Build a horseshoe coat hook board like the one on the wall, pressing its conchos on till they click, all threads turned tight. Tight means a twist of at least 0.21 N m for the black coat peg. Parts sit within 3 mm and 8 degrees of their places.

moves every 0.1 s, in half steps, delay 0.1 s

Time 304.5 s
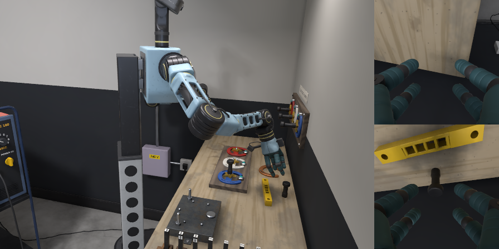C518 R599629498539591484539500592043t519470631i519530631m481530631r481470631e521567457 L546629658536592515409532527044t519530631i519470631m481470631r481530631e451593657

hold
hold
hold
R498498501
hold
R499498503
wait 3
R504504496
R513512491
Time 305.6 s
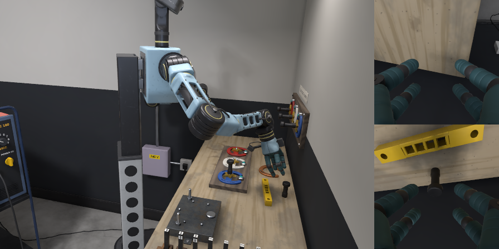C518 R599629498539591483539500592043t519470631i519530631m481530631r481470631e521568457 L546629658536592515409532527044t519530631i519470631m481470631r481530631e451593657

R532526484499498498500
R548538476
R554544475
R549544477
R534536483
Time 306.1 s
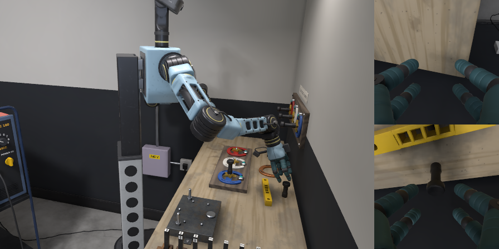C518 R607635494539591483539500592043t519470631i519530631m481530631r481470631e524572461 L546629658536592515409532527044t519530631i519470631m481470631r481530631e451593657

R520524490
hold
hold
hold
Rt500506500i500494500m500494500r500506500
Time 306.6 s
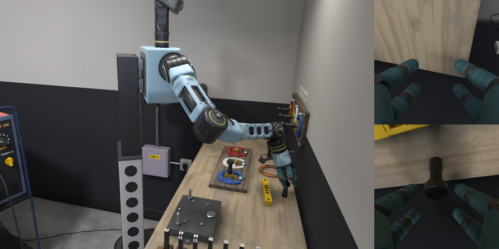C518 R611639493539590483538500592043t519470631i519530631m481530631r481470631e525573463 L546629658536592515409532527044t519530631i519470631m481470631r481530631e451593656

Rt500512500i500488500m500488500r500512500
Rt500512500i500488500m500488500r500512500
Rt500505500i500495500m500495500r500505500
Rt500502499i500495498m500496498r500505498
Rt500507497i500487495m500490496r500510496
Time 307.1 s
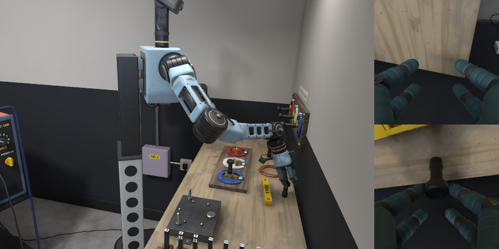C518 R611639493539590483538500592026t519479631i519521631m481519631r481481631e525573463 L546629658536592515409532527044t519530631i519470631m481470631r481530631e451593657

Rt500511495i500481492m500484493r500516493
Rm500487495
Rt500513496i500480493m500490496r500510496
Rm500495499r500505499
hold
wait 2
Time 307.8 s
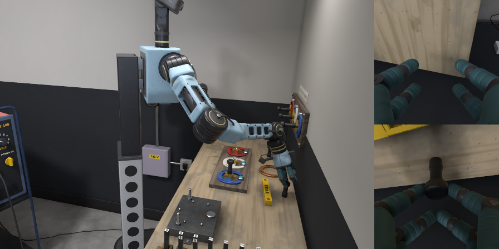C518 R611639493539590483538500592023t519480630i519520631m481506627r481494627e525573463 L546629658536592515409532527044t519530631i519470631m481470631r481530631e451593656

R494488501
R489474505500498500500
R480448519500494500500
R467428537501488502500
R447414569501478502500
R430414596500468504500
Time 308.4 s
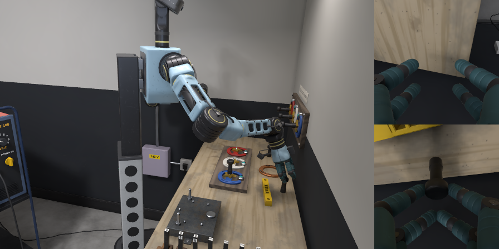C518 R608633495540590485536500593023t519481630i519520631m481506627r481494627e524571461 L546629658536592515409532527044t519530631i519470631m481470631r481530631e451593656

R414434622500460504500
R405460635500456504500 L498500501
R399480643502452504500
R398490645501450502500
R398494648503450501500
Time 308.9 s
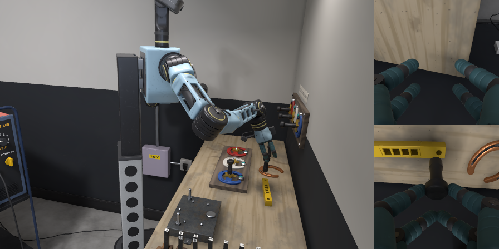C518 R593622518540591495512501599023t519481630i519520631m481506627r481494627e524570460 L546629658536592515409532527044t519530631i519470631m481470631r481530631e451593656

R397496646502452499500
R404496638502454499500
R414498622503460496500
R434502591503468496500
R455506561501478497500
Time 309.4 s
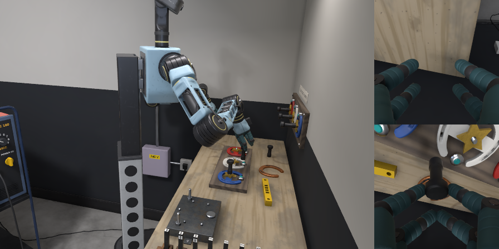C518 R574621546541591508480501598023t519481630i519520631m481506627r481494627e526579470 L546629658536592515409532527044t519530631i519470631m481470631r481530631e451593656

R476510532502488499500
R488512515
R496510504
hold
hold
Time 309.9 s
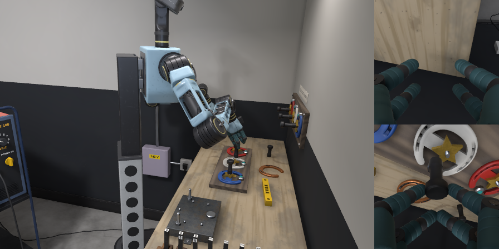C518 R569623554541591512471500596023t519481630i519520631m481506627r481494627e526583474 L546629658536592515409532527044t519530631i519470631m481470631r481530631e451593656

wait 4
R496498497
hold
hold
hold
R495502512
R491506522502500499500
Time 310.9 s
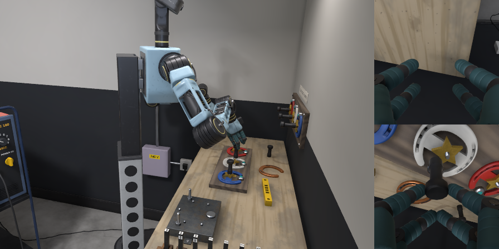C518 R569624554541591513471500596023t519481630i519520631m481506627r481494627e526582474 L546629658536592515409532527044t519530631i519470631m481470631r481530631e451593656

R488508526504500498500
R489510523
R492514515
R495516507501500497500
R496516502
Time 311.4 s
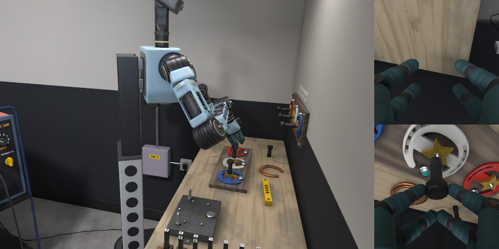C518 R567626558541590514471499596023t519481630i519520631m481506627r481494627e525585477 L546629658536592515409532527044t519530631i519470631m481470631r481530631e451593656

R496512500502500499500
hold
R497502499
hold
hold
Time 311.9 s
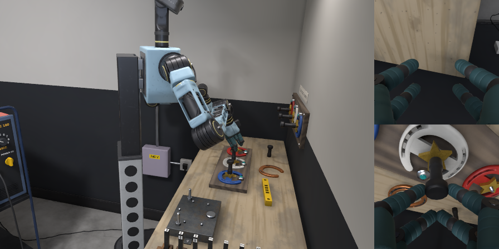C518 R567628558542590515471498596023t519481630i519520631m481506627r481494627e524585477 L546629658536592515409532527044t519530631i519470631m481470631r481530631e451593656

R499502498
R497504499t500509497i500484494m500496498r500503498
R497504499t500503499i500495498m500499499r500501499
Rt500499500i500501500m500501500r500499500
Rt500497500i500503500m500503500r500497500
Rt500495500i500505500m500505501r500495501
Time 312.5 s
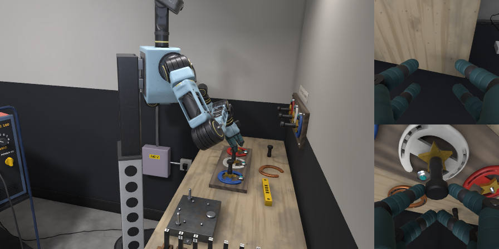C518 R567629558542590514471498596027t519479630i519522631m481508627r481492627e524585477 L546629658536592515409532527044t519530631i519470631m481470631r481530631e451593656

Rt500491500i500508500m500514503r500485503
Rt500494501i500505500m500516504r500484504
Rt500498501i500502500m500514503r500486503
Rm500509502
Rt500501500r500495501
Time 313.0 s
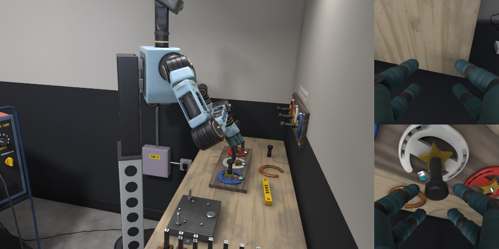C518 R567629558542590514471498596040t519472631i519528631m481524630r481476630e524585477 L546629658536592515409532527044t519530631i519470631m481470631r481530631e451593656

hold
hold
R495490498m500501500
R492480497t500497500i500502500m500504500r500497500
R499466503
R511456512501500502500t500498500i500502500
